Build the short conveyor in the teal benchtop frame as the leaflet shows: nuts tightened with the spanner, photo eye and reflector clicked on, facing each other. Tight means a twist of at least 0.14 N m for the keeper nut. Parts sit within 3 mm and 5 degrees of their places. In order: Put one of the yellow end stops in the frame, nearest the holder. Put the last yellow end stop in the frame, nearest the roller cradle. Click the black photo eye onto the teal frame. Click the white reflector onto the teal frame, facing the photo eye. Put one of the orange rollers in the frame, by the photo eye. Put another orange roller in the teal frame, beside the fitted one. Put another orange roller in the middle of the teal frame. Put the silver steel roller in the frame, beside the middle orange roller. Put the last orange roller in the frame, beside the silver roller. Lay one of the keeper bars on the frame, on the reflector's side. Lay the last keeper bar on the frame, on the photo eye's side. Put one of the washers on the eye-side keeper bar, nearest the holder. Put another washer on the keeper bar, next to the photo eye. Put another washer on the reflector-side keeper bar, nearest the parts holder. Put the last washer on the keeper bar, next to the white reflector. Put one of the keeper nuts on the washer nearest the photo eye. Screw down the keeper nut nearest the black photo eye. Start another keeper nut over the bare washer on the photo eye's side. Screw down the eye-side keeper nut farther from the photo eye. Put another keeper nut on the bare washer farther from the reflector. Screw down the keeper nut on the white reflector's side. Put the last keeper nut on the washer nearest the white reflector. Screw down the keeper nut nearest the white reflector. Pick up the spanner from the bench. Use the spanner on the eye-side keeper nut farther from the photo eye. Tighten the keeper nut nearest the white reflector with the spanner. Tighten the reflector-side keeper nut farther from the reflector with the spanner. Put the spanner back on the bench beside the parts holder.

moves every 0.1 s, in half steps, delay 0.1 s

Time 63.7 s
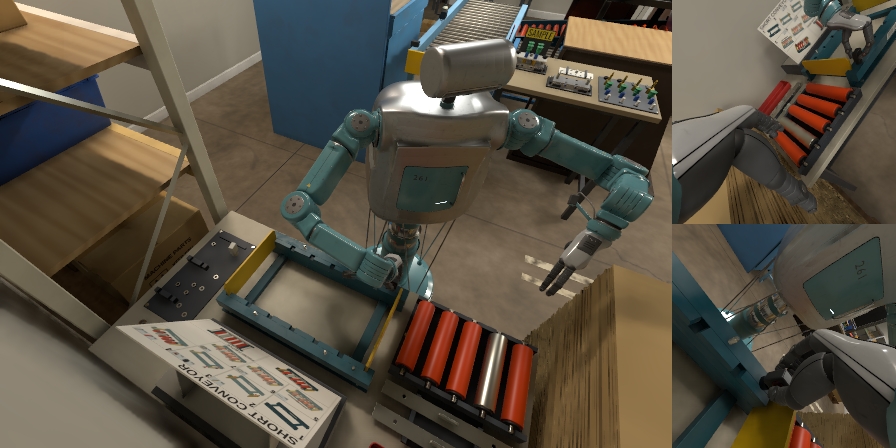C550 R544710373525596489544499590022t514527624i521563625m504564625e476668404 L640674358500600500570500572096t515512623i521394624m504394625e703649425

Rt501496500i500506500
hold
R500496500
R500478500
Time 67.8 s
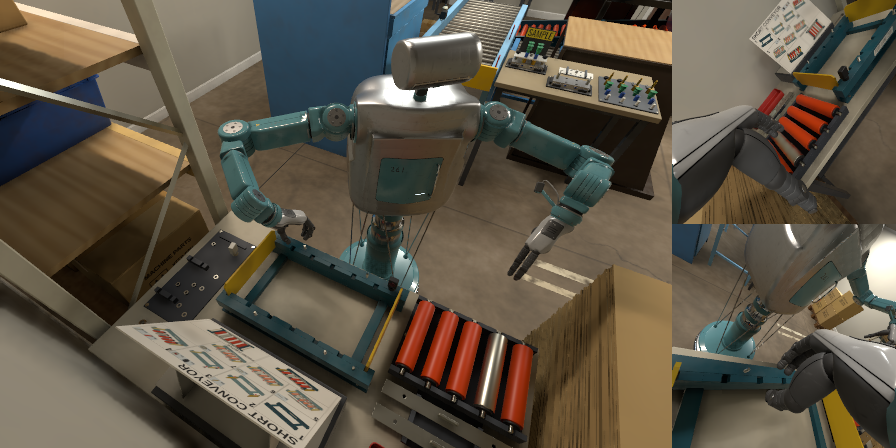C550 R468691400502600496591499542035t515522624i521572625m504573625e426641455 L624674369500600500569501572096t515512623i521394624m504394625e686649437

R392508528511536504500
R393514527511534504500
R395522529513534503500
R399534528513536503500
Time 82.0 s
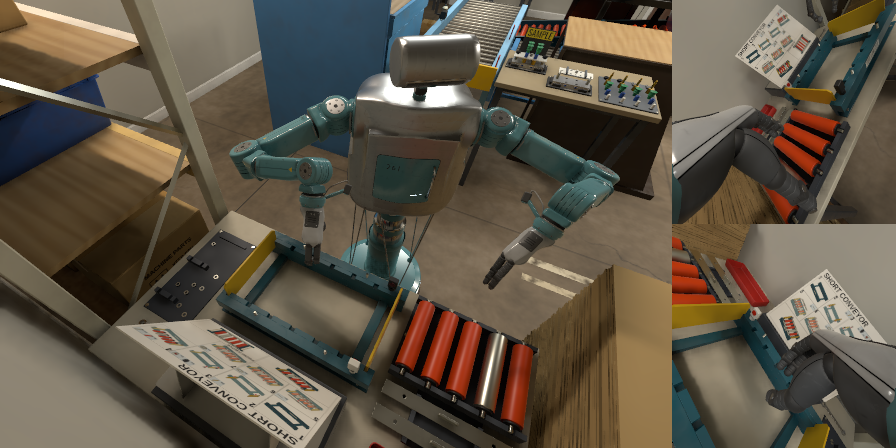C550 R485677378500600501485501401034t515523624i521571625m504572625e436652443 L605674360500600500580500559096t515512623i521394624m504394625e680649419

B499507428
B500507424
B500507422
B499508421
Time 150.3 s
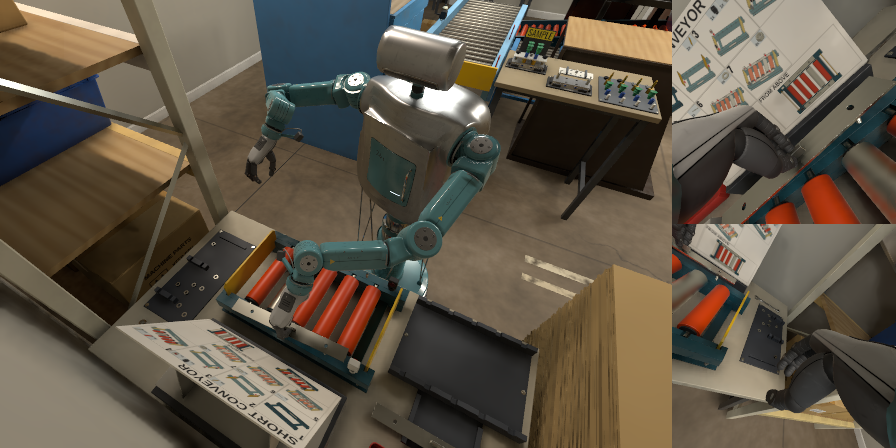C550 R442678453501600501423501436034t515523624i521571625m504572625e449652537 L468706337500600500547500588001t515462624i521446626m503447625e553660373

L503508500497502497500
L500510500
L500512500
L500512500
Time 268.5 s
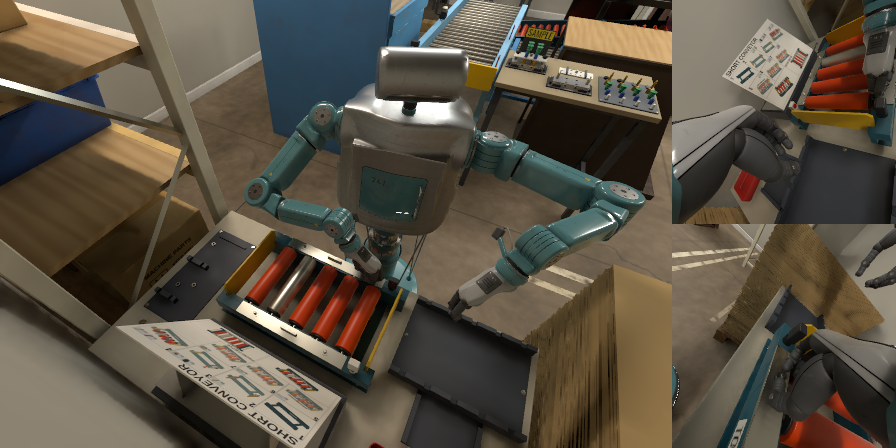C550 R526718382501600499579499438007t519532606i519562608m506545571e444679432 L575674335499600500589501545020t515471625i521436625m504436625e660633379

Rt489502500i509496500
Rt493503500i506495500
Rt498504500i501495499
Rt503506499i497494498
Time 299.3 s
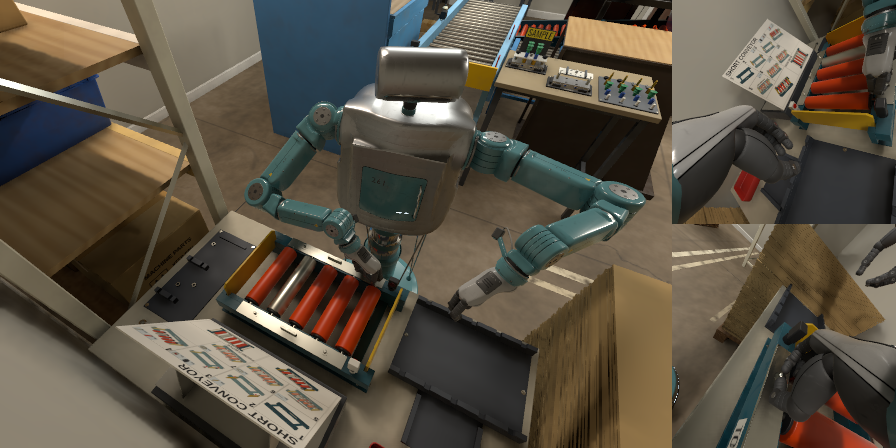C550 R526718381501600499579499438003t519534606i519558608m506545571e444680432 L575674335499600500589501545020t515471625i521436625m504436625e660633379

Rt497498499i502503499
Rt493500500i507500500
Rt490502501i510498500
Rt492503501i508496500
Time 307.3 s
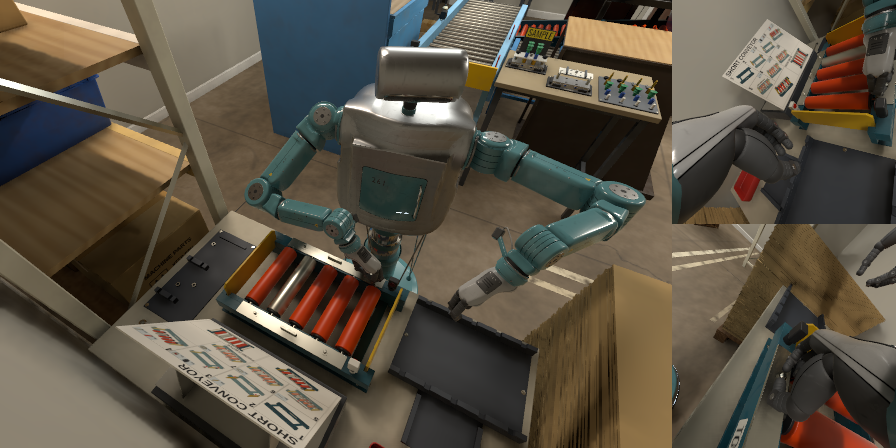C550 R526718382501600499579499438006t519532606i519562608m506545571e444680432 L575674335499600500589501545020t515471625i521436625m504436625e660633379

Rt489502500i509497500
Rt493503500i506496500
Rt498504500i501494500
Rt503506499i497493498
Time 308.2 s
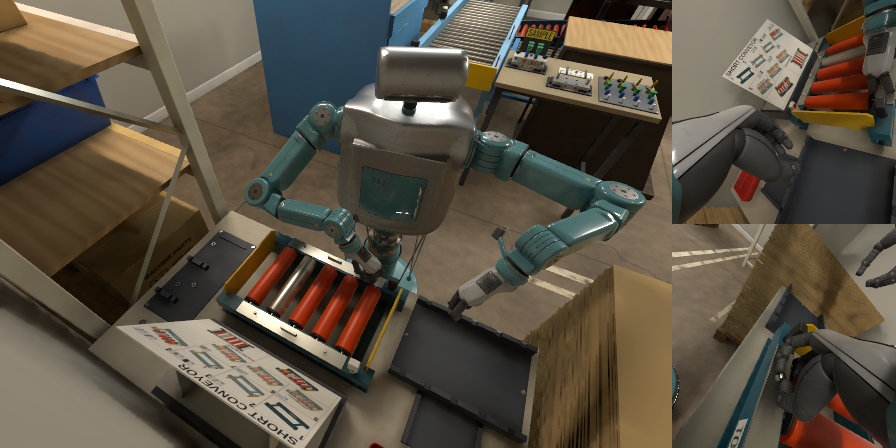C550 R526718382501600499579499438000t510536607i526555608m506545571e444680432 L575674335499600500589501545020t515471625i521436625m504436625e660633379

Rt506503498
Rt506503498i496496497
Rt507504498i497496497
hold
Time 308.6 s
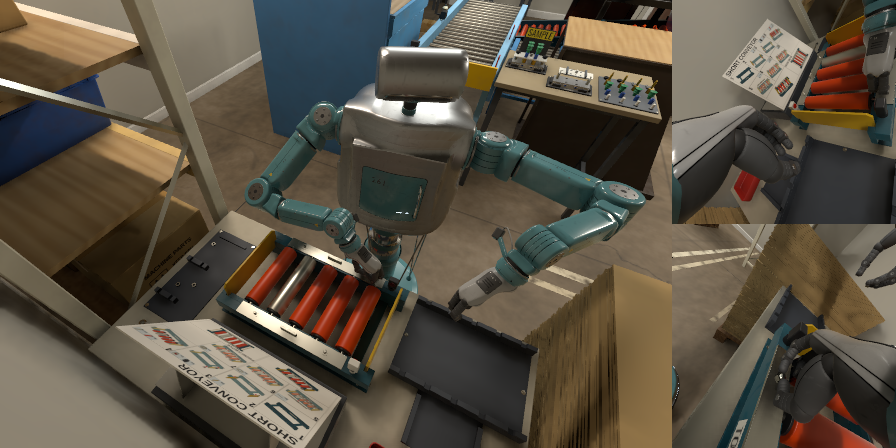C550 R526718382501600499579499439001t514535607i522557609m506545571e444680432 L575674335499600500589501545020t515471625i521436625m504436625e660633379

Ri499495497
Rt504499499i499501499
Rt503498499i499504499
Rt502498499
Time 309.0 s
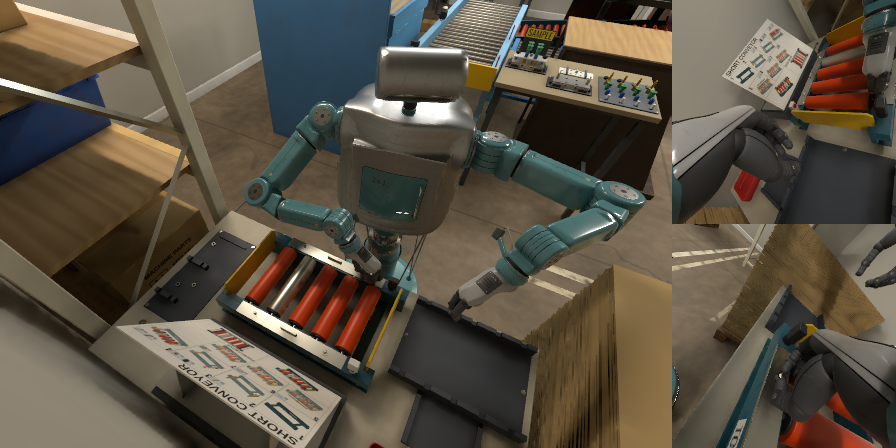C550 R526718382501600499579499439003t517534606i518558608m506545571e444680432 L575674335499600500589501545020t515471625i521436625m504436625e660633379

R500500500t498498500i503503500
Rt493500500i507500500
Rt490501500i510497500
Rt491503500i507496500
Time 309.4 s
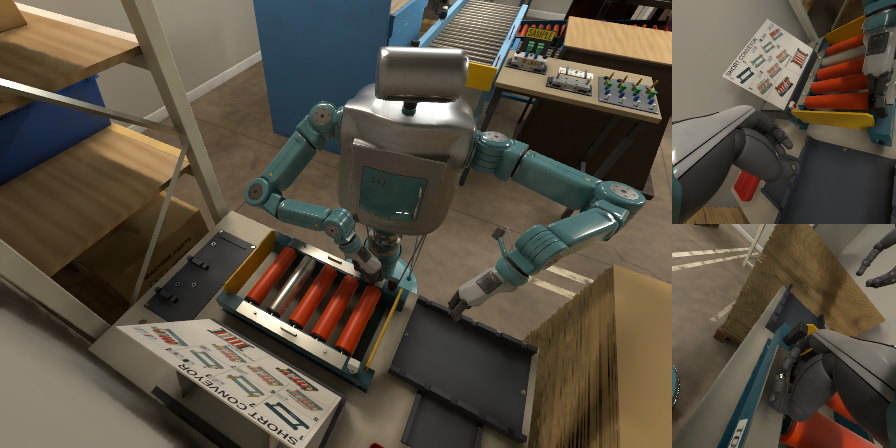C550 R526718382501600499579499438007t516532606i521562608m506545571e444680432 L575674335499600500589501545020t515471625i521436625m504436625e660633379

Rt496503500i503495500
Rt501505500i498494499
Rt504507499i496493498
Rt505505499i496495498
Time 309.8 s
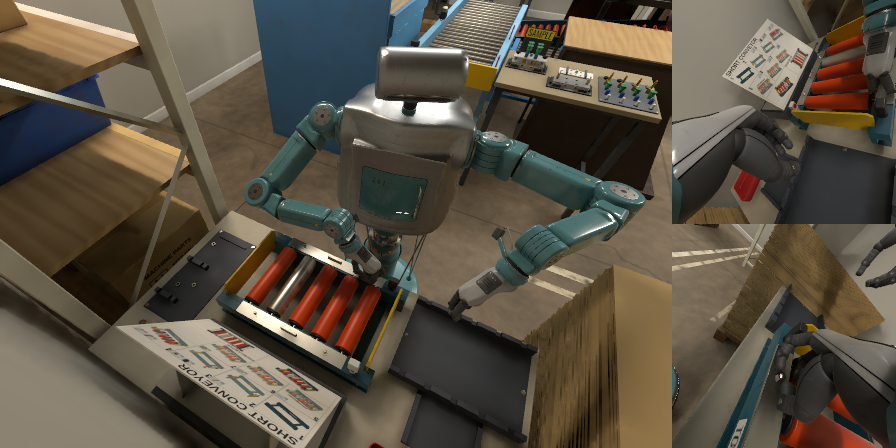C550 R526718382501600499579499438000t509535606i528556608m506545571e444680432 L575674335499600500589501545020t515471625i521436625m504436625e660633379

hold
Rt505503498i497496498
Rt505503498i496496498
Rt506503498
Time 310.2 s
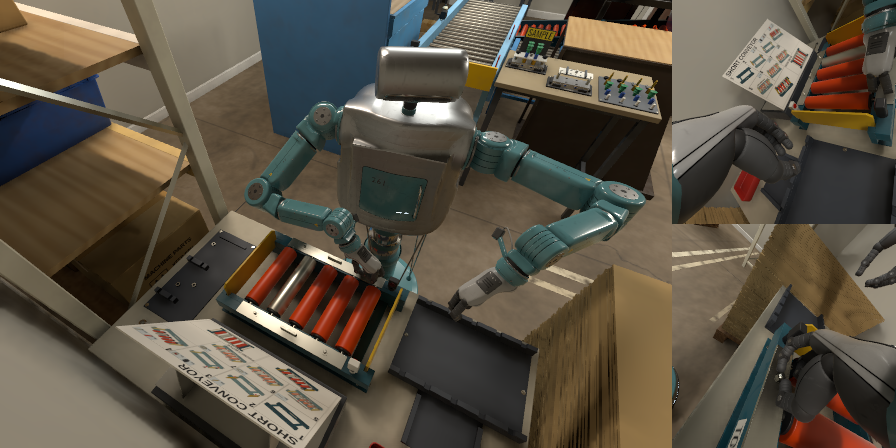C550 R526718382501600499579499438000t511536606i526556608m506545571e444680432 L575674335499600500589501545020t515471625i521436625m504436625e660633379

Rt506503498i496497498
Rt506504498i496496497
Rt506504498
hold
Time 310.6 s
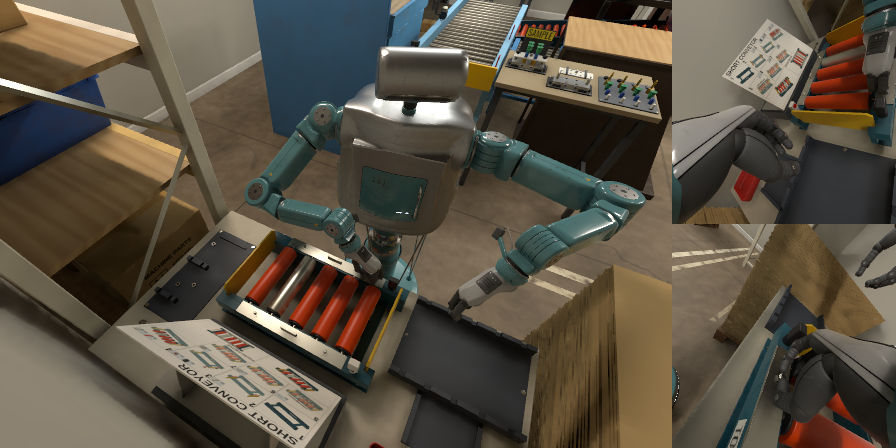C550 R526718382501600499579499439002t515535606i521558609m506545571e444679432 L575674335499600500589501545020t515471625i521436625m504436625e660633379

Rt504499499i499500499
Rt504498499i499503499
Rt503497499i499504499
R500500500t499498500i501503500
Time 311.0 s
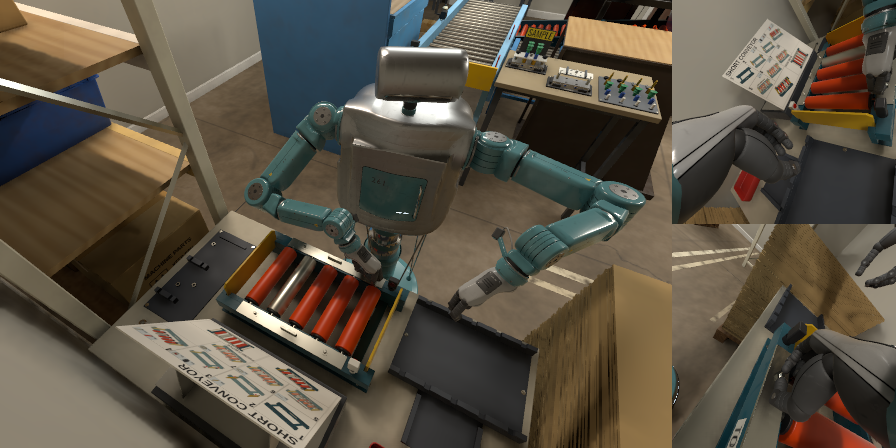C550 R526718382501600499579499438003t518533606i518559608m506545571e444679432 L575674335499600500589501545020t515471625i521436625m504436625e660633379

Rt494499500i505501500
Rt490501500i509498500
Rt490502500i509497500
Rt494503500i505496500
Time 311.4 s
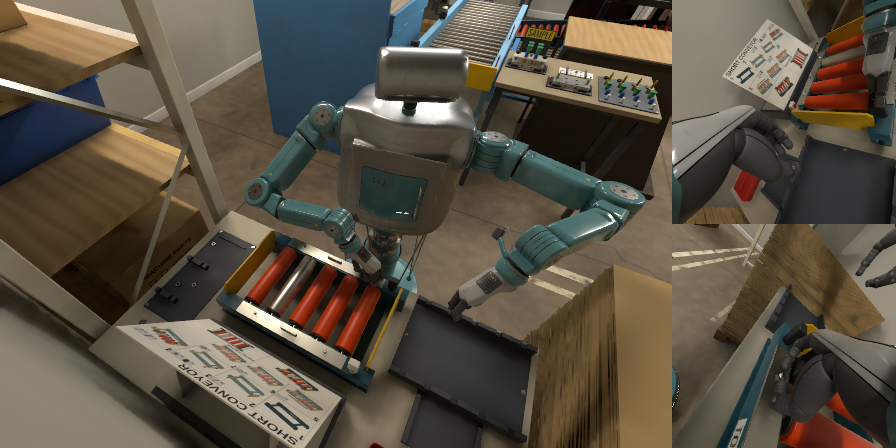C550 R526718382501600499579499438006t514532606i523561608m506545571e444680432 L575674335499600500589501545020t515471625i521436625m504436625e660633379

Rt500505500i500495500
Rt504507499i497493498
Rt505507499i496493498
Rt504504499i497496498
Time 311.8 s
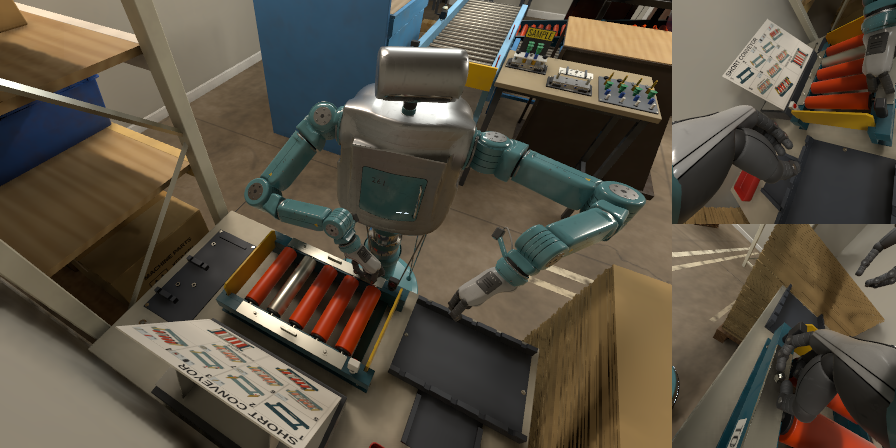C550 R526718382501600499579499438000t510536606i527556608m506545571e444679432 L575674335499600500589501545020t515471625i521436625m504436625e660633379

Ri496496498
Rt505503498
Rt506503498i496496498
Rt506503498i496497498
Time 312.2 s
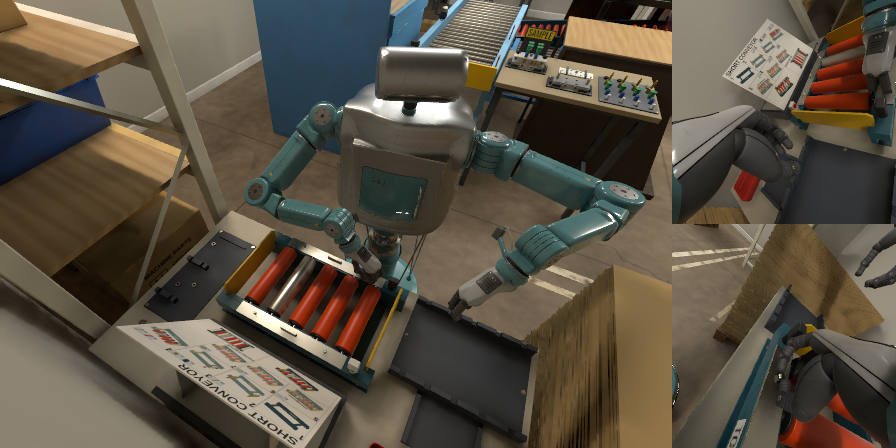C550 R526718382501600499579499438000t511536607i525556608m506545571e444679432 L575674335499600500589501545020t515471625i521436625m504436625e660633379

R500502500t506503498i496496498
Rt506504497i496496497
Rt506504497
hold
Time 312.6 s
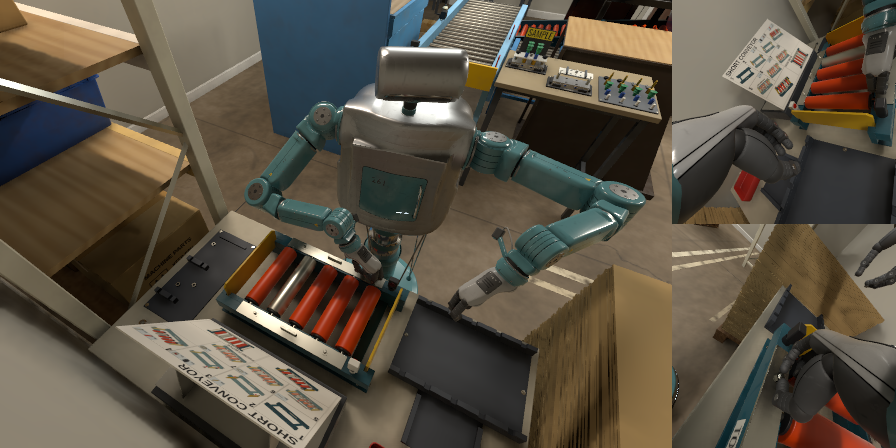C550 R526717381501600499579499438002t515534607i520558609m506545571e444679432 L575674335499600500589501545020t515471625i521436625m504436625e660633379

Rt503502498i500498499
Rt503500499i500502500
Rt503497499i499505500
hold
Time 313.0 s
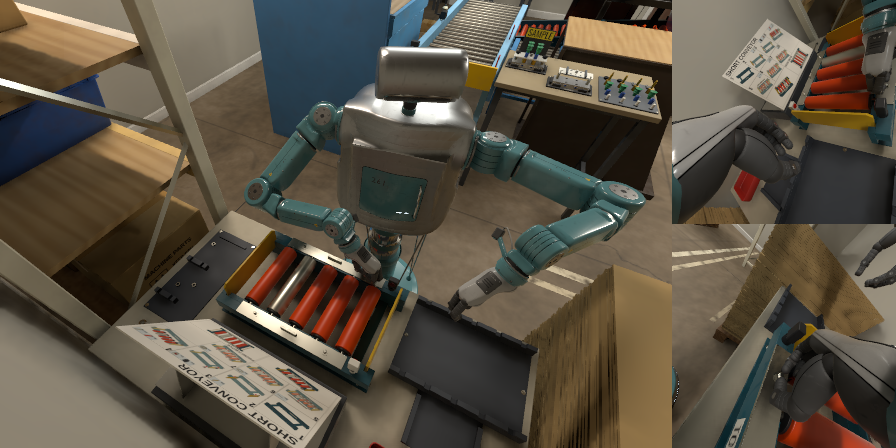C550 R525718381501600499579499438003t518534606i518559608m506545571e444679432 L575674335499600500589501545020t515471625i521436625m504436625e660633379

hold
Rt499499500i500501500
Ri501500500
Rt501500500i500501500
Rt500500501m500500501
Rt498499501m500499503
Rt498499501m500500502
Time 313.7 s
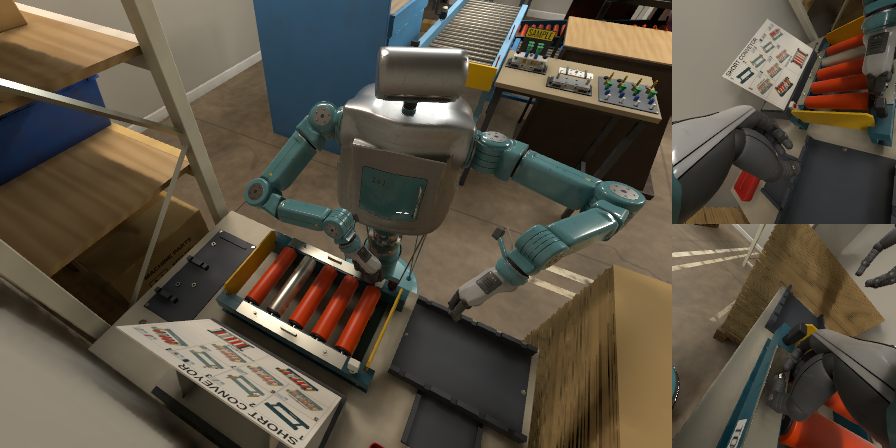C550 R526718382501600499579499438008t520531606i518563608m506545571e444680432 L575674335499600500589501545020t515471625i521436625m504436625e660633379

Rt499505501i501495500m500499502
Rt500505500
Ri501494500
Rt500498500i500494500
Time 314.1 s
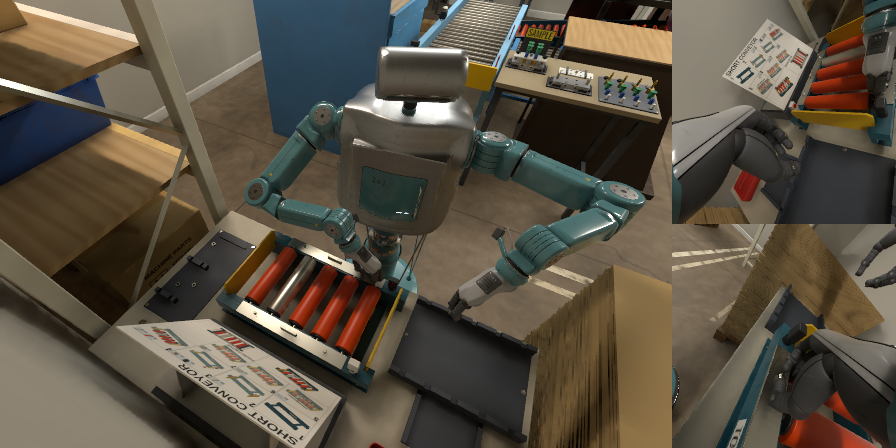C550 R526718382501600499579499438004t518533607i519560608m506544574e444680432 L575674335499600500589501545020t515471625i521436625m504436625e660633379

Rt500498499i500499499
Rt500501498i500498498m500500498
Rm500500497
Ri500498499m500500497
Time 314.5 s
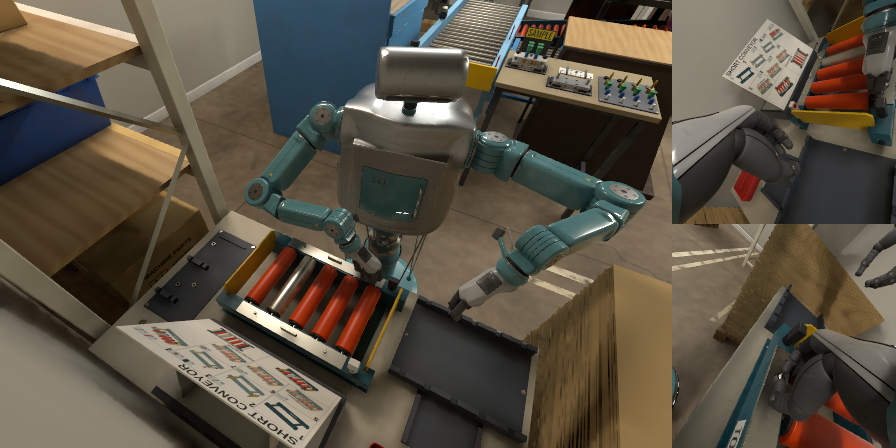C550 R526718381501600499579499438003t518532606i519558608m506544574e444679432 L575674335499600500589501545020t515471625i521436625m504436625e660633379

Rt500501500m500500497
Rm500500497
hold
hold
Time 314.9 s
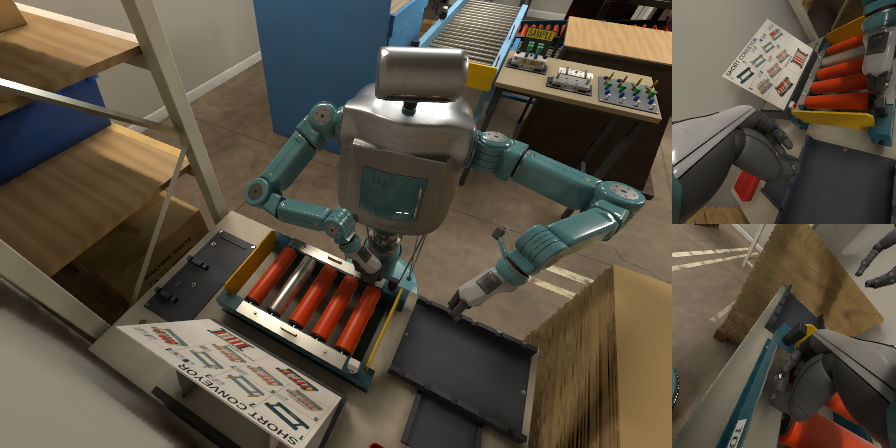C550 R526718382501600499579499438003t518533606i518558608m507544570e444679432 L575674335499600500589501545020t515471625i521436625m504436625e660633379

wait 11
Rt500502499i500499499m500500501
Rt500498500i500504500m500500503
Rt499498500i501505500
Rt496498500i504503500m500500503
Rt492500500i508500500m500500503
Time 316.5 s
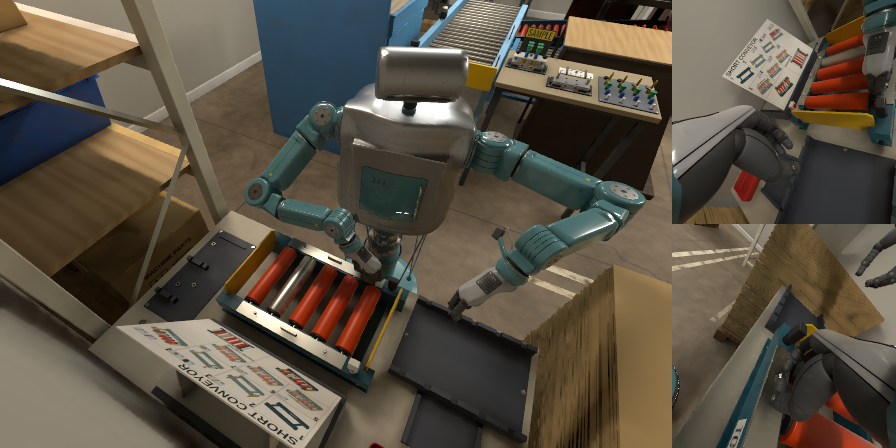C550 R526718382501600499579499438006t517532606i519562608m507544571e444680432 L575674335499600500589501545020t515471625i521436625m504436625e660633379

Rt490502500i509497500
Ri506496500m500501502
Rt498504500i501495500
Rt503506499i497494499
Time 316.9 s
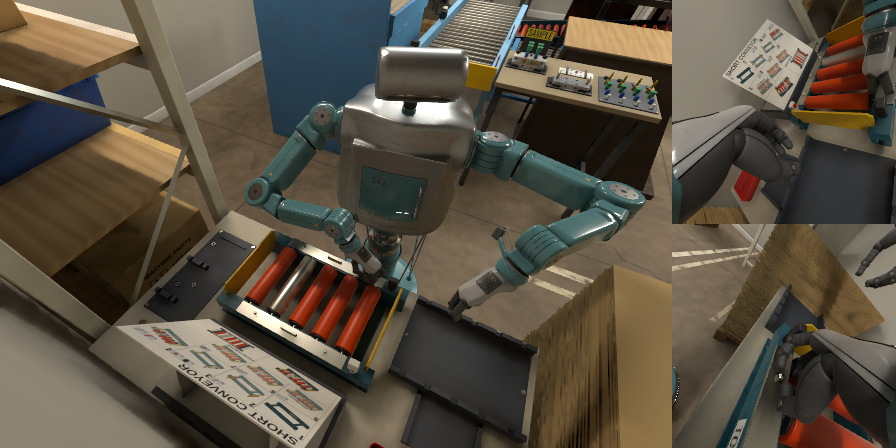C550 R526718382501600499579499438003t507533606i528559608m507544574e444680432 L575674335499600500589501545020t515471625i521436625m504436625e660633379

Rt505507499i496493498m500500501
Rt505504499
Ri497496498
Rt505502498i497497498
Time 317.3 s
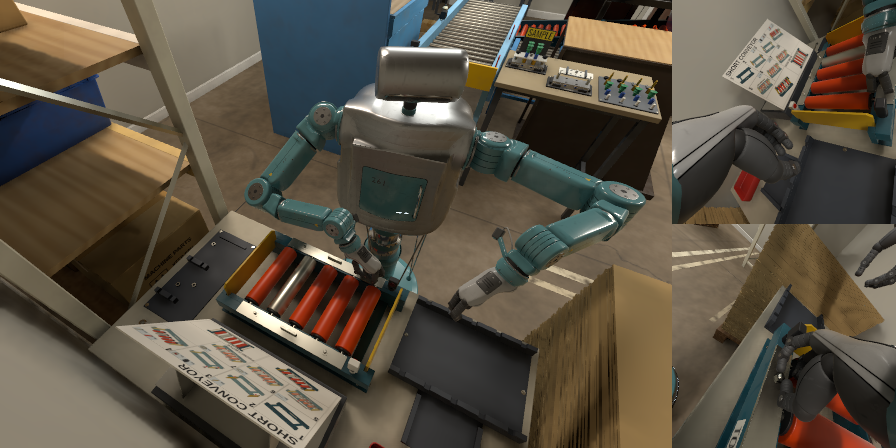C550 R526718381501600499579499438000t509537606i526555608m507544575e444679432 L575674335499600500589501545020t515471625i521436625m504436625e660633379

Rt505502498i496497498m500500501
Rt506502498i496498498
Rt507502498
Rt508502498i497497498
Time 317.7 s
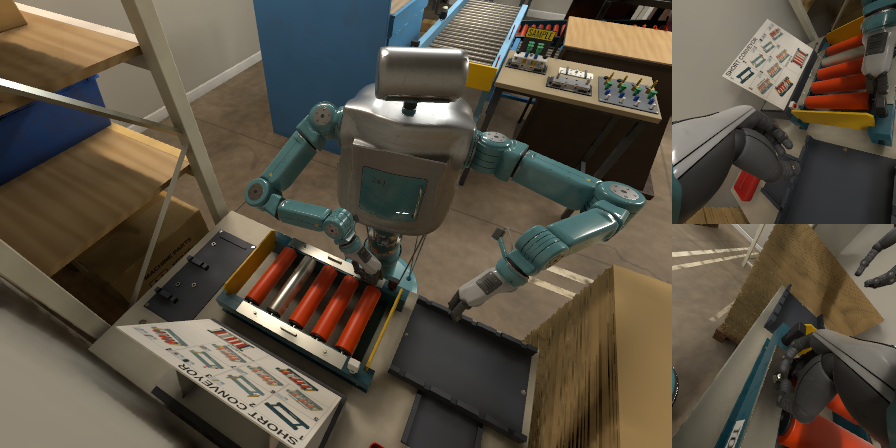C550 R526718381501600499579499438000t511536606i522557608m507544576e444679432 L575674335499600500589501545020t515471625i521436625m504436625e660633379

Rt509502498i498497499
hold
Rt506501499i499498499
Rt505499500i499502500
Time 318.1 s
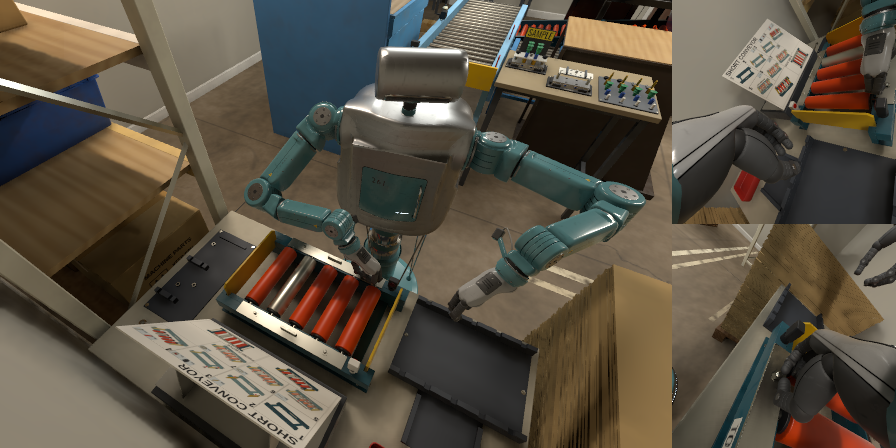C550 R525718380500600498579499438000t514536605i519557608m507544576e444679432 L575674334499600500589501545020t515471625i521436625m504436625e660633379

Rt505496500i499506500
Rt505495500
hold
hold
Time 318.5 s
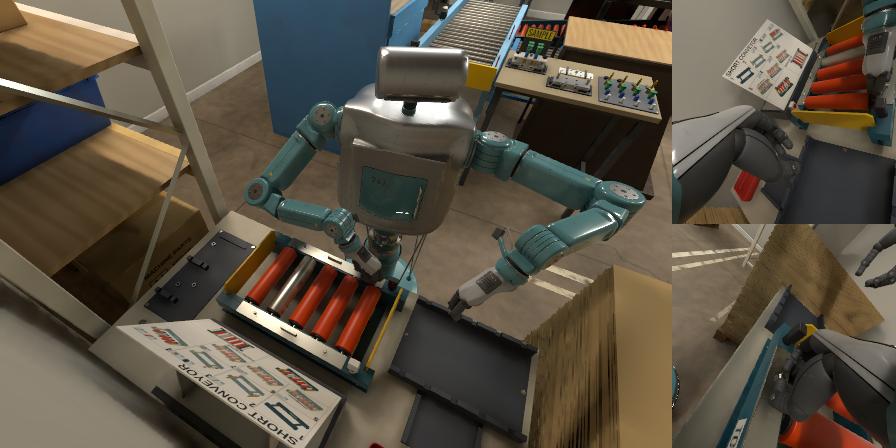C550 R526718382501600499579499438006t518532605i518562608m507544576e444679432 L575674335499600500589501545020t515471625i521436625m504436625e660633379

Rt499500500
Rt500499500
hold
Rt500499501i500502500m500500499
R500500500t499499501m500499498
R500494500t499500501i500501500e498490494
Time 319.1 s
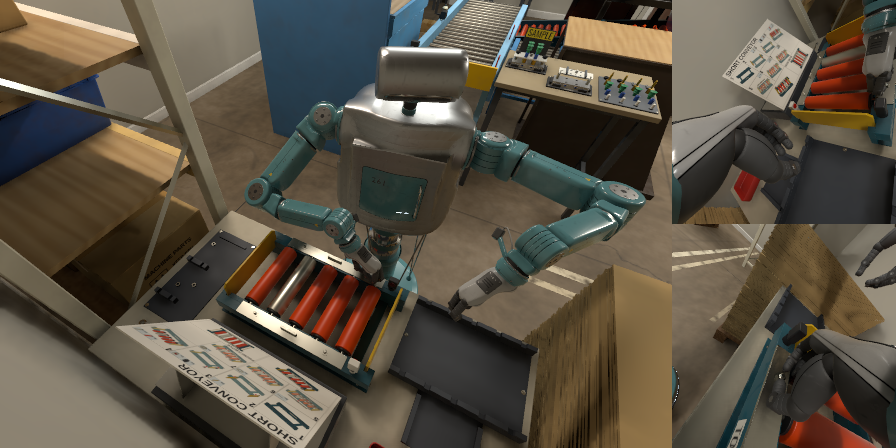C550 R526718382501600499579499438009t518530606i518563608m507544576e444680432 L575674335499600500589501545020t515471625i521436625m504436625e660633379

R497470500
R484448500500504500500t499497500i499503500
R450452502500514500500
R414470502501522502500t500498500
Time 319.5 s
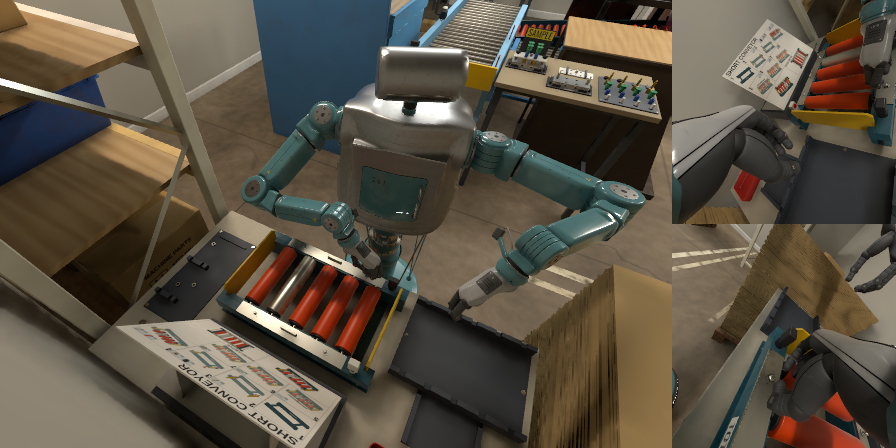C550 R523711382501600498577499437011t517529606i517565608m507543574e442676431 L575674335499600500589501545020t515471625i521436625m504436625e660633379

R396484502503528500500
R390490501502530499500
R389492500500530500500
R390492501500530500500
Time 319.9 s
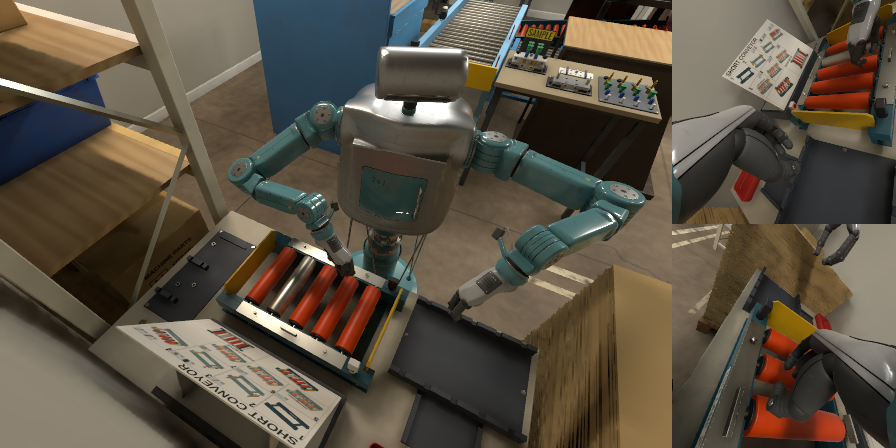C550 R501707382501600499563499422013t517527606i517567608m507543574e431670443 L575674335499600500589501545020t515471625i521436625m504436625e660633379

R390492501500530500500
R390494501500530500500
R390494501501530502500
R390494501501530502500
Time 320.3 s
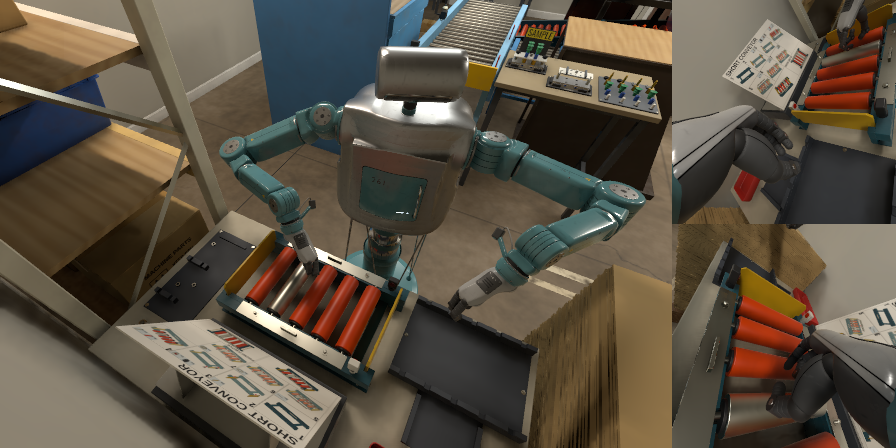C550 R478706382501600499544499410013t517527606i517567608m507543574e423662459 L575674335499600500589501545020t515471625i521436625m504436625e660633379

R389492500500530500500
R390492501500530500500
R390494501500530500500
R390492501498530501500
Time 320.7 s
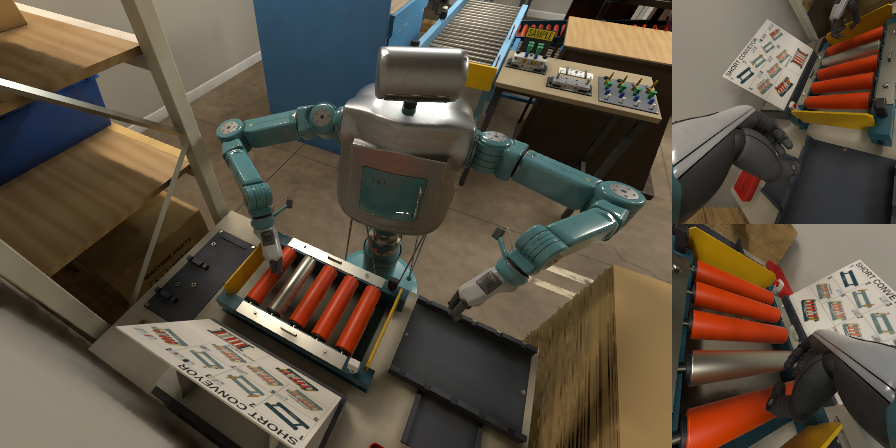C550 R455704383501600499524499403013t517527606i517567608m507543574e419653471 L575674335499600500589501545020t515471625i521436625m504436625e660633379

R390492501498530501500
R390494501501530502500
R390504501501530502500
R393514501500530500500
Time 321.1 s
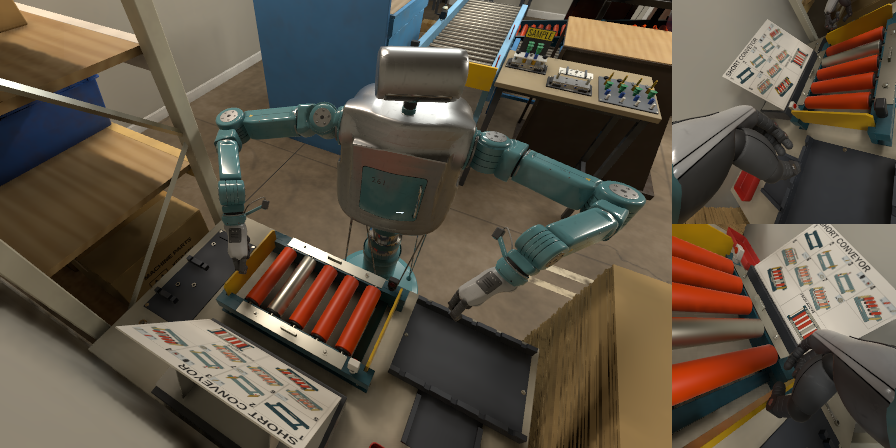C550 R432703383500600499502499400013t517527606i517567608m507543574e419647478 L575674335499600500589501545020t515471625i521436625m504436625e660633379

R399534502500530500500
R405550500498530501500
R408560500498530501500
R408562500501530502500e502520480
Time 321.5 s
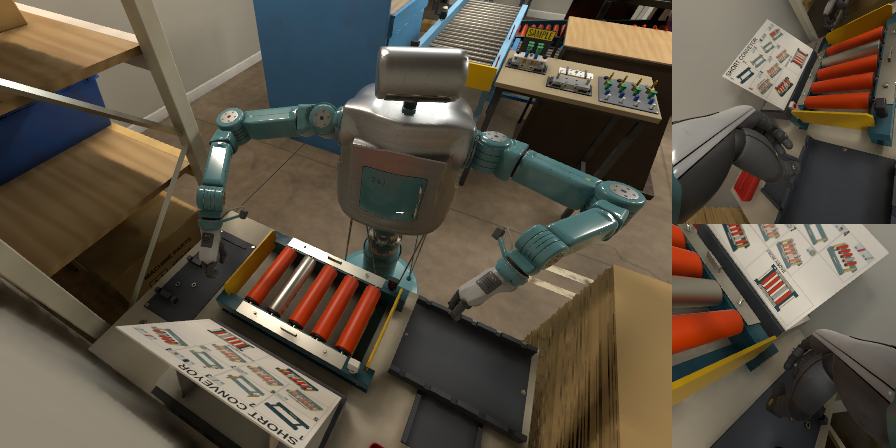C550 R410711383500600499480499402013t517527606i517567608m507543574e419648479 L575674335499600500589501545020t515471625i521436625m504436625e660633379

R410562500501530502500
R413560501498530501500
R423556500498526501500
R438548499501522502500
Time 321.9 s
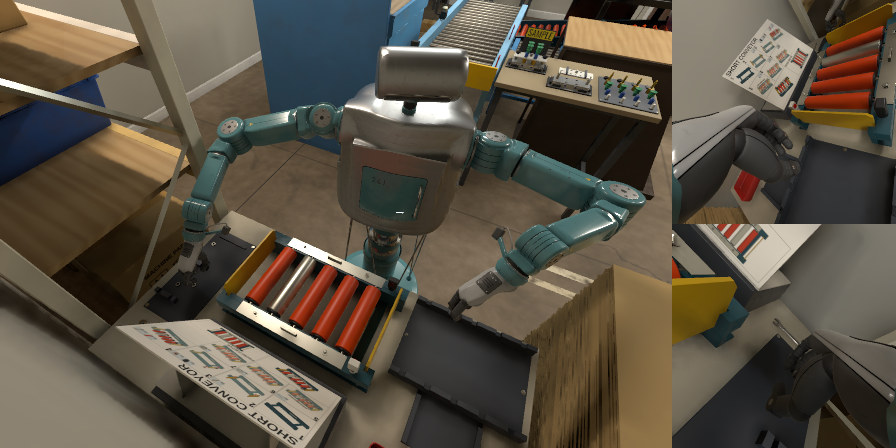C550 R391723384500600499459499409013t517527606i517567608m507543574e419653474 L575674335499600500589501545020t515471625i521436625m504436625e660633379

R463540499501514502500
R483532498
R494518499
hold
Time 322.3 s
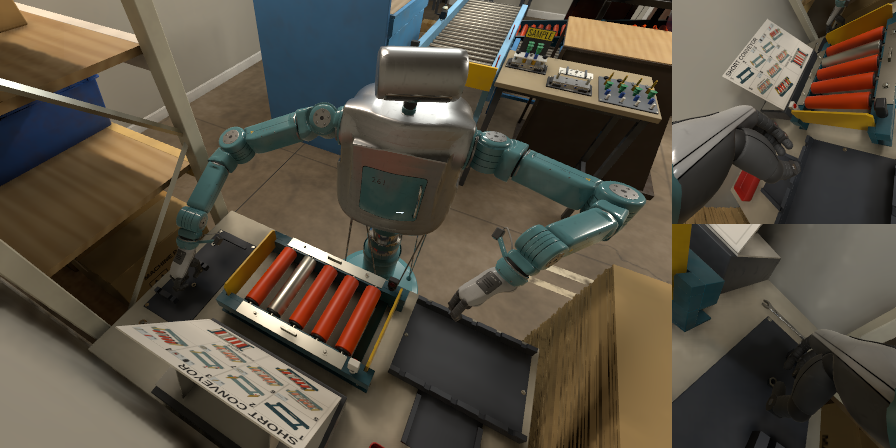C550 R384731384500600499452500412013t517527606i517567608m507543574e421659469 L575674335499600500589501545020t515471625i521436625m504436625e660633379

hold
hold
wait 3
R502512499498498501500
R502524499
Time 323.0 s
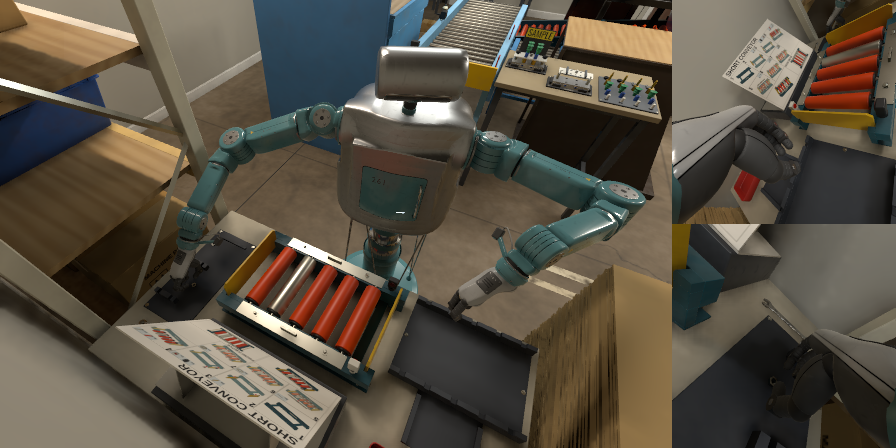C550 R384731384500600499452499412013t517527606i517567608m507543574e421659469 L575674335499600500589501545020t515471625i521436625m504436625e660633379

R500528500
R500524500
R500518500
R500514500
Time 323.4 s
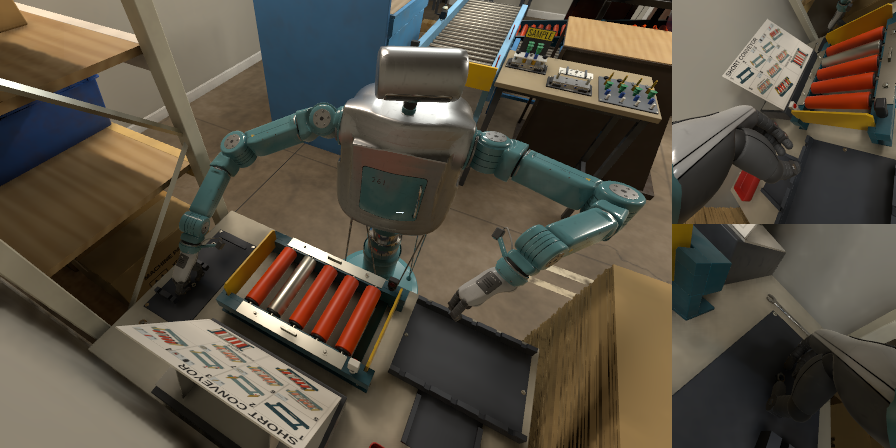C550 R384737384499600499453499412013t517527606i517567608m507543574e422661467 L575674335499600500589501545020t515471625i521436625m504436625e660633379

hold
hold
Rt500503500i500498500
Rt500505500i500495500
hold
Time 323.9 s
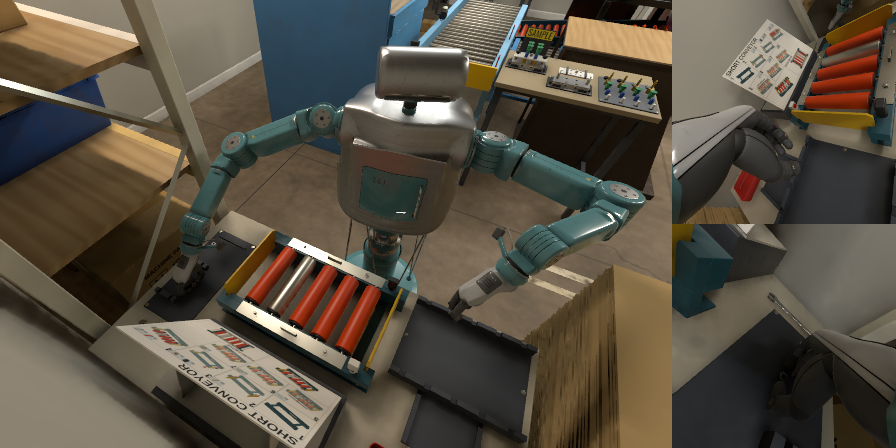C550 R384737383499600499453498412011t517529606i517566607m507543574e422662467 L575674335499600500589501545020t515471625i521436625m504436625e660633379

Ri500496500
Ri500496501
Ri500496501
Rt500502501i500496501
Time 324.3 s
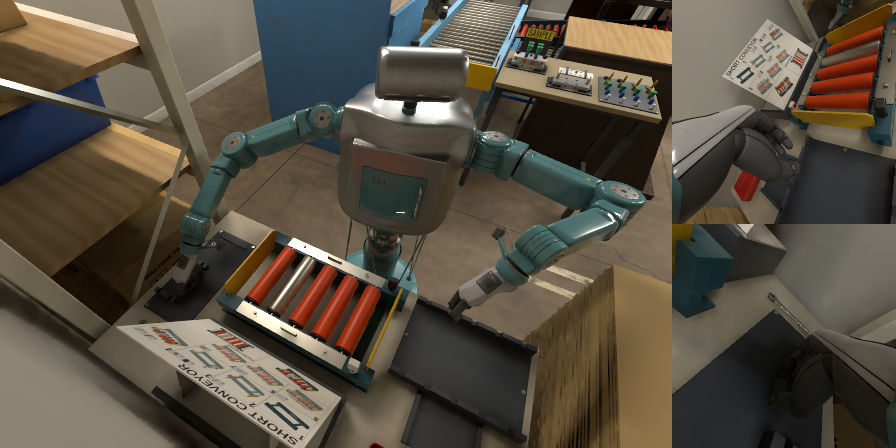C550 R384737383499600498453498412004t517533606i518560607m507543574e422662467 L575674335499600500589501545020t515471625i521436625m504436625e660633379

R501504502t500503500i500495500
Rt500499500i500499500
Rt501501498i501498498m500500498
Rt501502498m500500497
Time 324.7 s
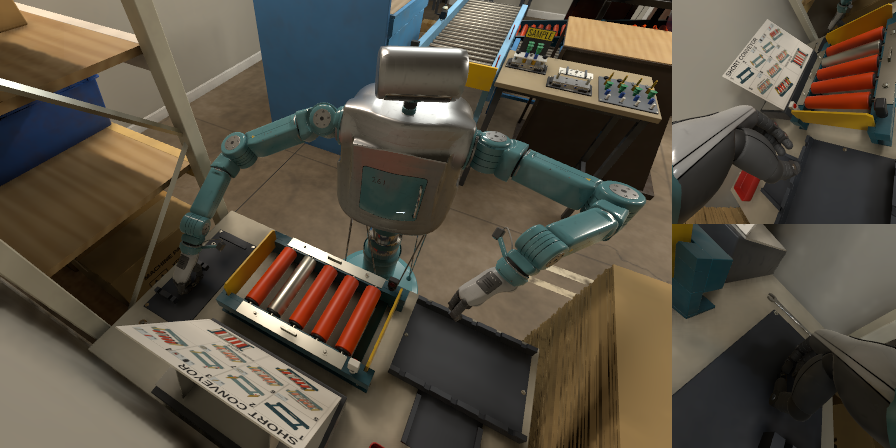C550 R384737383499600498453498412003t517533606i518558608m507543574e422662467 L575674335499600500589501545020t515471625i521436625m504436625e660633379

Rt501504499i501497499m500500497
Rm500500497
Rm500500497
Ri500497499m500500497
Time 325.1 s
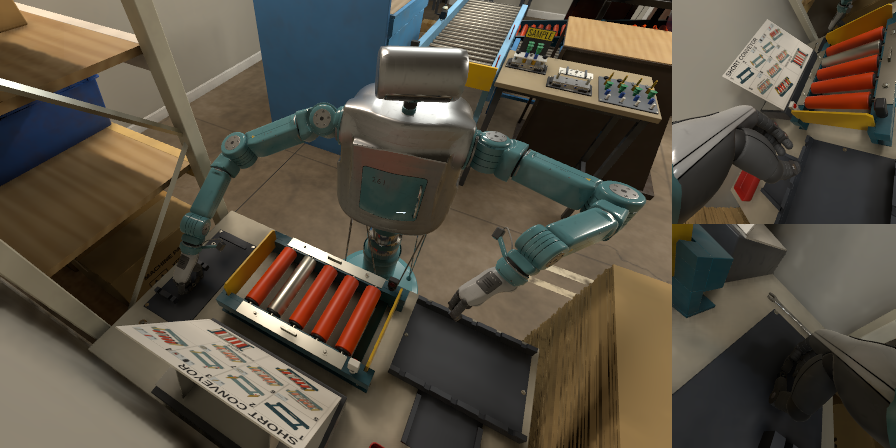C550 R384737383499600498453498412002t518534606i519558607m507543570e422662467 L575674335499600500589501545020t515471625i521436625m504436625e660633379

Rm500500497
R500502500
R500500500m500500497
R500496500
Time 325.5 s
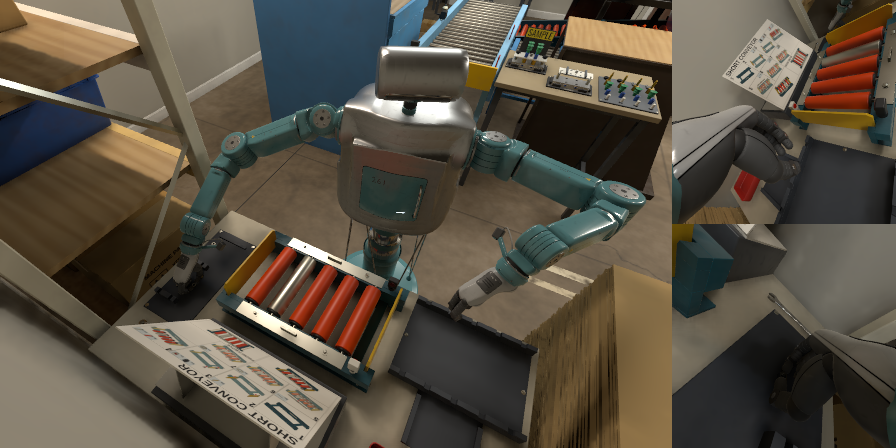C550 R384737383499600499453498412002t518534606i519558607m507543567e422662467 L575674335499600500589501545020t515471625i521436625m504436625e660633379

R500492500
R500480500i501496499m500501499
R504470502500498500500
R521460506500488500500
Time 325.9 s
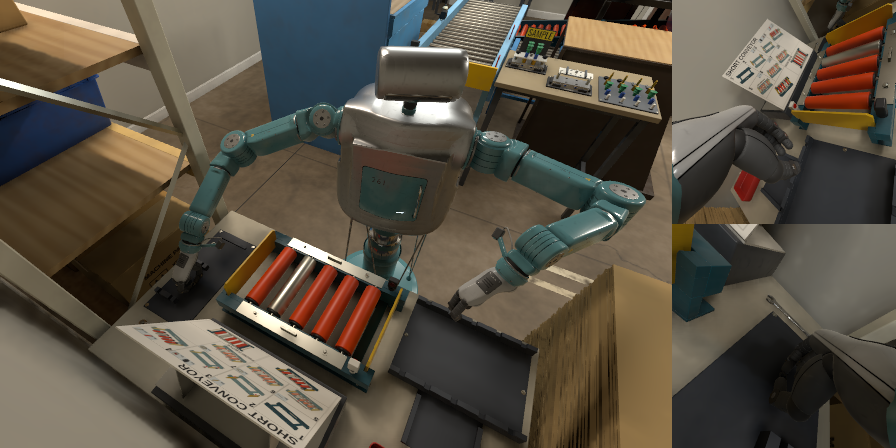C550 R384735384499600499453498412002t518534606i519558608m507544565e422661468 L575674335499600500589501545020t515471625i521436625m504436625e660633379

R539454510500478500500
R557452516500470500500
R565452520500464500500
R568452520502462499500
